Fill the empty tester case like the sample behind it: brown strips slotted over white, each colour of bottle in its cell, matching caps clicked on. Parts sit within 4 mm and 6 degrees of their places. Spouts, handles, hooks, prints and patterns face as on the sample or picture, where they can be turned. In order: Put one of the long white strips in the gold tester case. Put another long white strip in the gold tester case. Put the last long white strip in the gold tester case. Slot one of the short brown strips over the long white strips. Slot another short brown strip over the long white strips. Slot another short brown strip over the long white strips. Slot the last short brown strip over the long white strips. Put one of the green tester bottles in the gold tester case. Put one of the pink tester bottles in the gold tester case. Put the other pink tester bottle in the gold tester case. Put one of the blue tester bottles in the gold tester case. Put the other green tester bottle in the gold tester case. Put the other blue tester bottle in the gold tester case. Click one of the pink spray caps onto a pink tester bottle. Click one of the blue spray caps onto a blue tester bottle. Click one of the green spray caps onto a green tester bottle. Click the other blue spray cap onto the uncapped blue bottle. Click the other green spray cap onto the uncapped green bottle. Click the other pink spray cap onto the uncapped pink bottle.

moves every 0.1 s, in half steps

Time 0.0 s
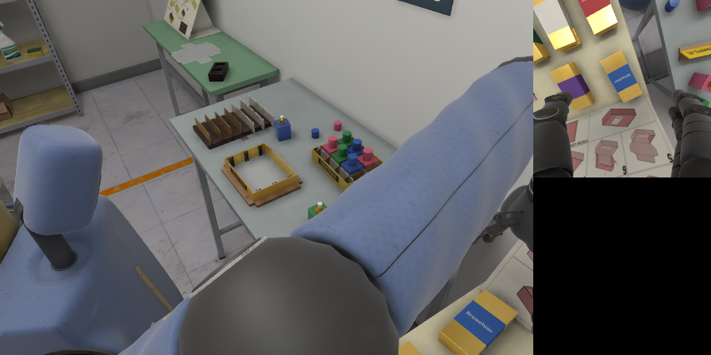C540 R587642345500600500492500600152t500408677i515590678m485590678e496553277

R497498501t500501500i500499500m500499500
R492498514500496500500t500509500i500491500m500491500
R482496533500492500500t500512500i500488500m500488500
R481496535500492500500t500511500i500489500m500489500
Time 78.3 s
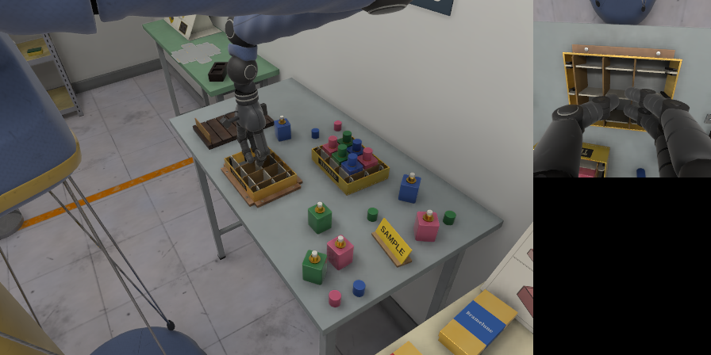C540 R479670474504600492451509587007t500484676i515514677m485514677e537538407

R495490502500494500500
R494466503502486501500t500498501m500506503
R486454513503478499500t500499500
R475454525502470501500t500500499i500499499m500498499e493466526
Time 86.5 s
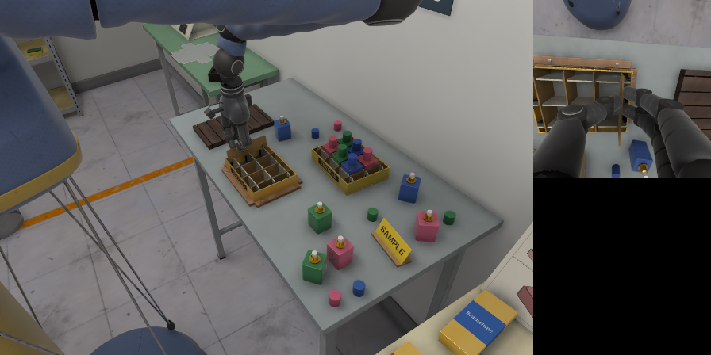C540 R465666484496600507451492587000t500490676i515509678m485509677e537542406

R497512501
R498514499
R498516499
R498516499
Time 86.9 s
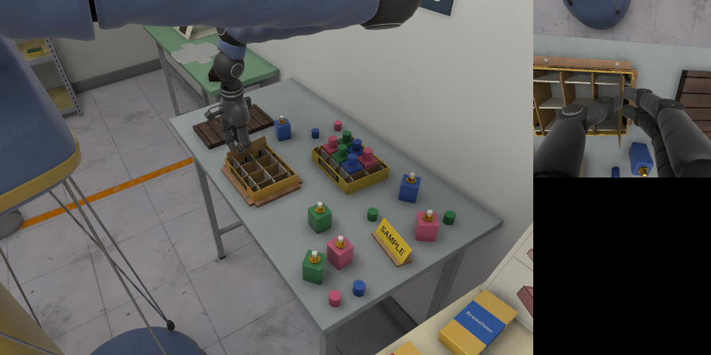C540 R465668485496600507451492587000t500490676i515509678m485509677e537543406

R500516500
R500514500i500485493m500487495
R497512501
hold
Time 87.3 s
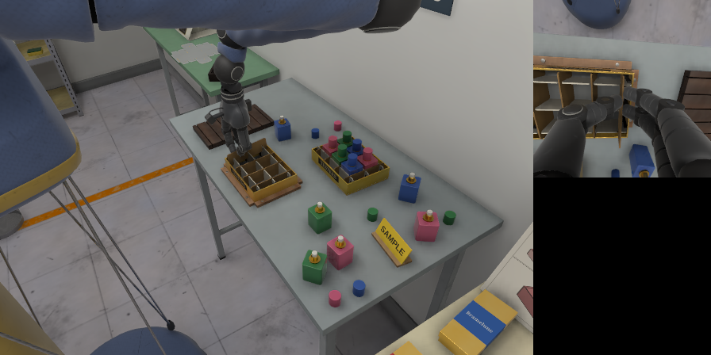C540 R465670485497600507451492587000t500490675i515509678m485509676e537545406

R498508499
hold
hold
Rt500516493
R498498499t500508497i500493497m500494498
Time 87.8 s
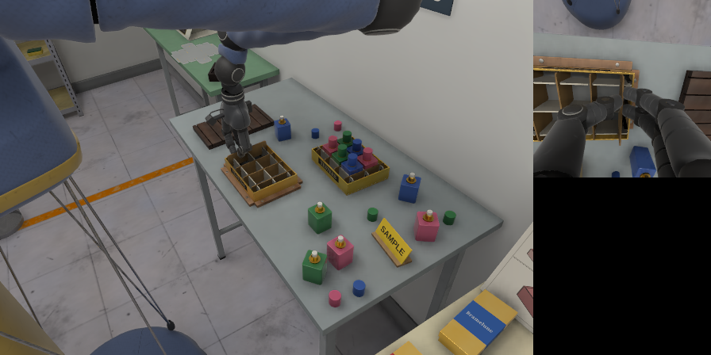C540 R465671485496600507451492587000t500490676i515509678m485509677e536545406

R497496501t500499500i500500501m500500501
R497496501t500499500i500502500m500502500
R497492501t500497500i500503500m500503500e502492501
R497480501497500498500t500497499i500503499m500503499e498484512
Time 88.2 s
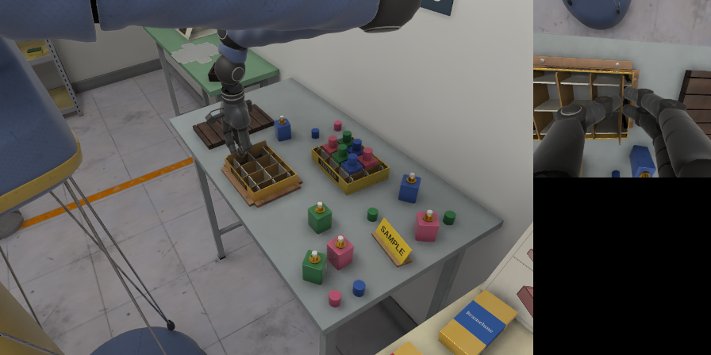C540 R466670485496600507451493587002t500487676i515511678m485512678e537544406

R502468501493500496500e496476520
R515472502488500493500i500503500e492468532
R528484499483500490500t500499501m500502501
R528498499483500490500t500498501i500502500e484476541
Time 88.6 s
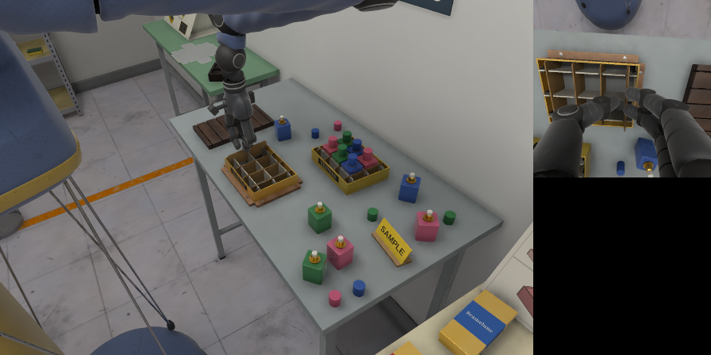C540 R470665485502600497451503587007t500485676i515514678m485514677e535538413

R521510500488500493500m500502501e485480535
R509514500493500496500i500501500e487486527
R501514498e493488517
R498518499m500502501
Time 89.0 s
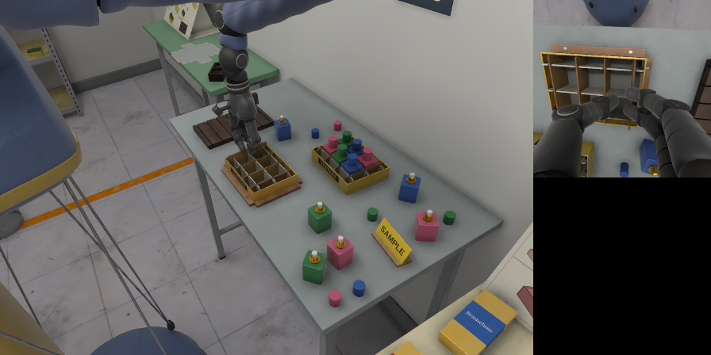C540 R473668484504600493452508587007t500483676i515513677m485513677e532534419

R497522498i500503501m500503501
R496518500i500503502
R497512501i500503502m500505502
hold
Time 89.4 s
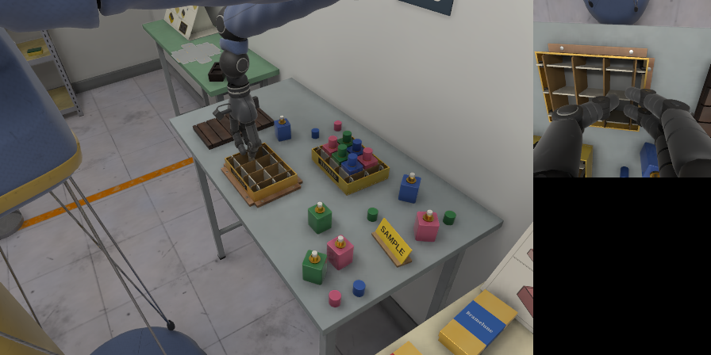C540 R473670484504600492452509587007t500484676i515514677m485514677e532535419

hold
R499480497t500494501i500508502m500510502
R504454493t500484501i500519501m500520502
R513440480503498499500t500478500i500523500m500523500
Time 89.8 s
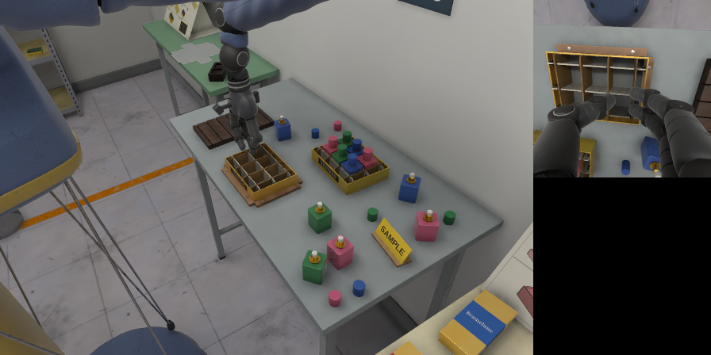C540 R474664483504600493451508587028t500474677i515525679m485526679e533533418

R525440459t500475500i500525499m500524499e535456444
R540454435503498502500t500480500i500519500m500518499e542462420
R551472421t500488500e546476400
R556486415501498503500i500505500e545484390
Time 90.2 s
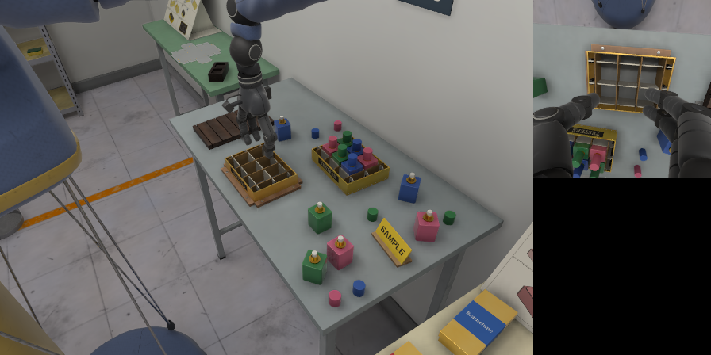C540 R484656468503600495450505586072t500452677i515546679m485547678e542524401

R558494416503498502500e539490384
R558496416e535494380
R559496414502500501500e528492379
R559498414502498501500e522494377
